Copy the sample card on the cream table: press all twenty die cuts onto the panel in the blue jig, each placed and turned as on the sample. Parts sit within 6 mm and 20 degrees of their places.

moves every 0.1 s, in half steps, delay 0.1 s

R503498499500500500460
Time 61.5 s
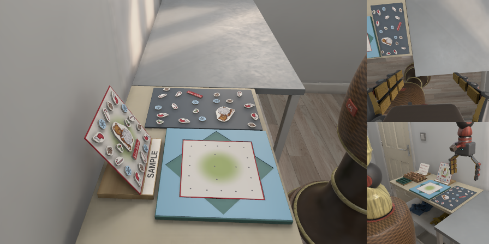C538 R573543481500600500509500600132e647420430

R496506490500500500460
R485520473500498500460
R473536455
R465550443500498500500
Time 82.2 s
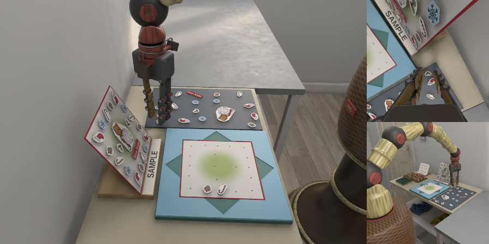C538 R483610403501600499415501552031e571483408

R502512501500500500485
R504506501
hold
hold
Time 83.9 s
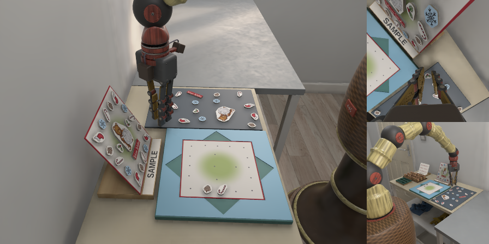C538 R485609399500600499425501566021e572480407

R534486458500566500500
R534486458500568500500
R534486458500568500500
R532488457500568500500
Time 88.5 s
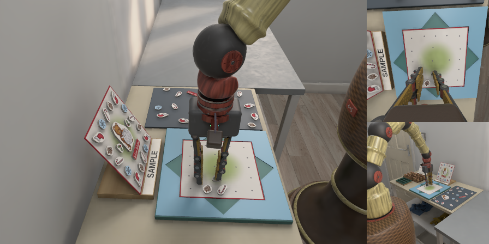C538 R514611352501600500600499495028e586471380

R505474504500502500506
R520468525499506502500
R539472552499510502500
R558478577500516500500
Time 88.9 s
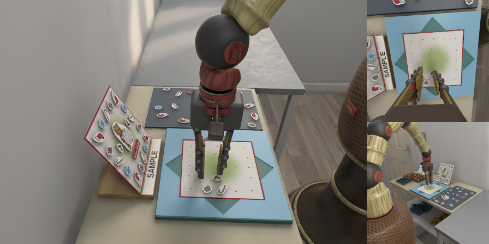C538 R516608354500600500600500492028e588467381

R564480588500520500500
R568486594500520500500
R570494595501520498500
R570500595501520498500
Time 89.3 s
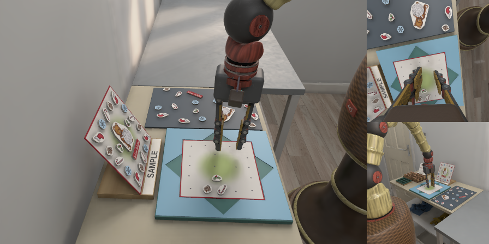C538 R529605372499600499598500479034e595457391

R568506594501520498500
R568512594501520498500
R567516591503520499500
R553514571503514499500
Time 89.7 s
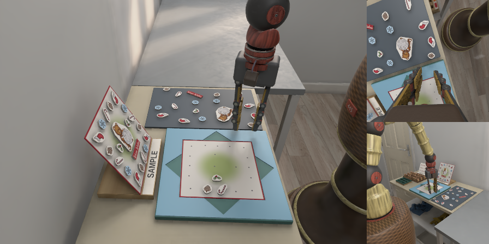C538 R543607391500600499594499465034e600451401

R537510547503508499500
R517504522
Re488500504
hold
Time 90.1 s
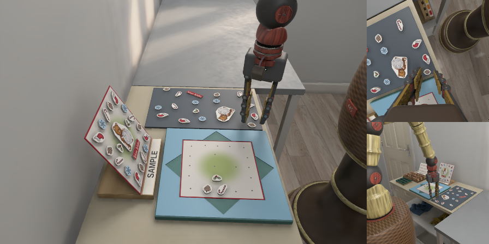C538 R549609400500600500592500460034e602450406

R499496502500500500500
R501496503
hold
R502498501
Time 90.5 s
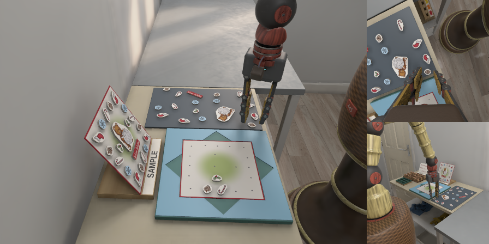C538 R549609400500600500592499460034e601450406

R502508501
R502520501
R502522501
R501514503500500500483
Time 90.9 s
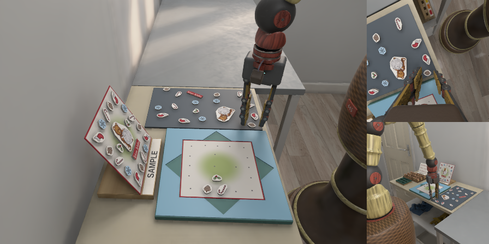C538 R549613400501600500592499460034e600451406

R501506503
hold
hold
hold
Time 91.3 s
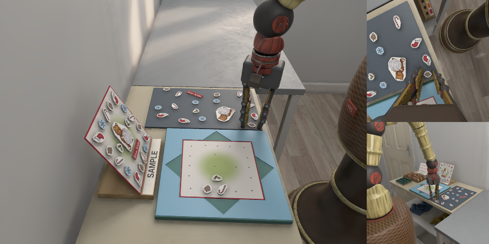C538 R549614400501600500592499460026e598453406

hold
hold
R502498501499500502495
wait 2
R504480501
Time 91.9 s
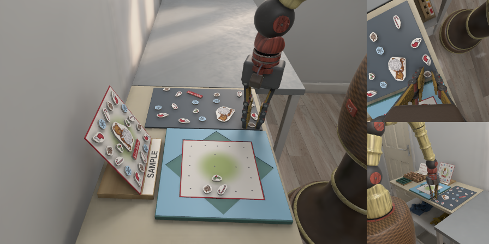C538 R549614400500600500592500460021e599453405

R502464501500496500500
R494462493500482500500
R488476487500464500500
R481484477500448500500
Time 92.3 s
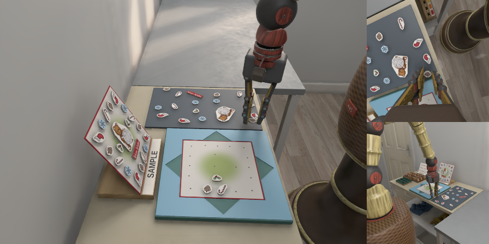C538 R548609399500600500595500468021e601450405

R474486473500438500500
R475486471498434499500
R477488471498434499500
R475488471499434502500
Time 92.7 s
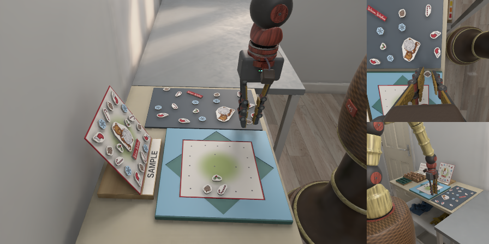C538 R544607394500600500600500505021e600450403

R475492471499432502500
R475496471499432502500
R477498471500432500500
R474500473500432500500
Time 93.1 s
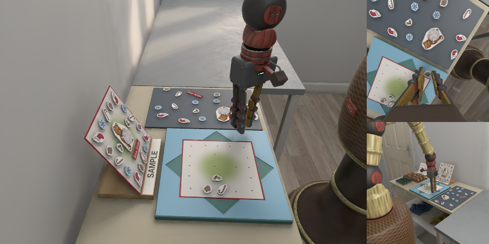C538 R538606387500600500586500551021e599452399

R477504471498432499500
R475506471497434501500
R476508473499438502500
R482506480499454502500
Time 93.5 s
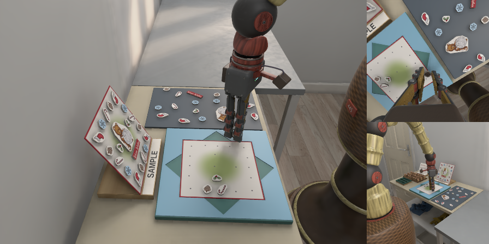C538 R533607381501600499552500585021e595455396

R490504487499474502500
R496500494499490502500
hold
hold
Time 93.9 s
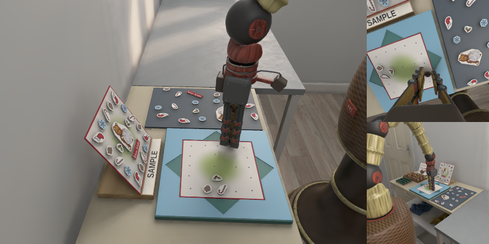C538 R530609378500600500532501595021e594457394

hold
R502504501500496500500
R502512501500492500500
R504514501
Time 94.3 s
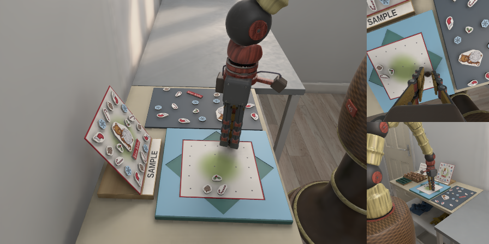C538 R530610378500600500530500595021e593458394

R502510501500498500510
R501504503500500500509
hold
hold
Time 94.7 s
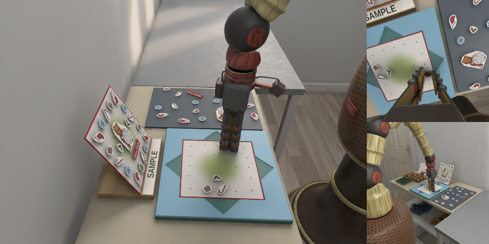C538 R529612378500600500528500596021e592460393

hold
hold
hold
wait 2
R504488501
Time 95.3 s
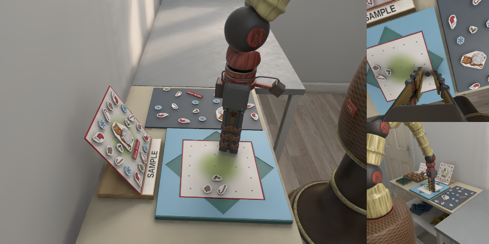C538 R529612378500600500528500596030e592460394

R503482499
R497484481
R491494468
R491506473
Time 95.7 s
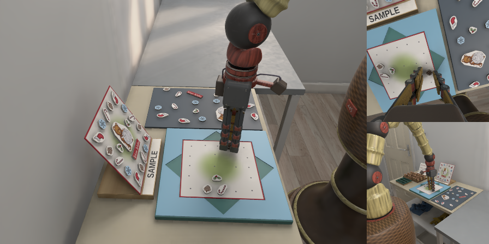C538 R529610375500600500528500596030e593459393

R497512490
R502508501
R503504503497500501500
hold
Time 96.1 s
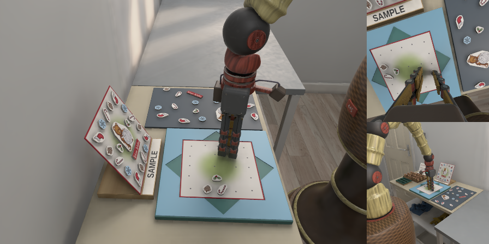C538 R528611373500600500528500596030e592460391

hold
R502490501
R504474506500500500510
R510468530499498502500
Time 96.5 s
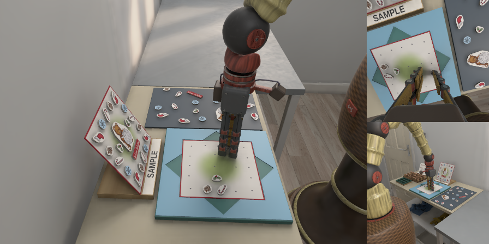C538 R528611373500600500528500596030e592460391

R519474559497496501500
R528480587498496499500
R530482603500494500500
R532486610500494500500
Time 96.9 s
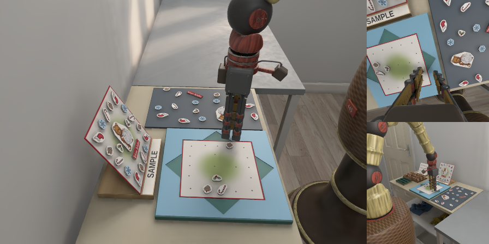C538 R532606386500600499526501597035e595455397

R532492610501494498500
R532494610503494499500
R532498610503492499500
R532502610502494501500
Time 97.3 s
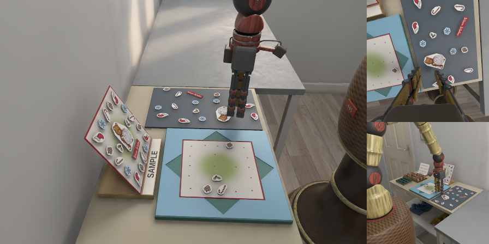C538 R538605408500600499521501598040e599451410

R534508608500494500500
R532512610502494501500
R531514605503494499500
R526512581503496499500
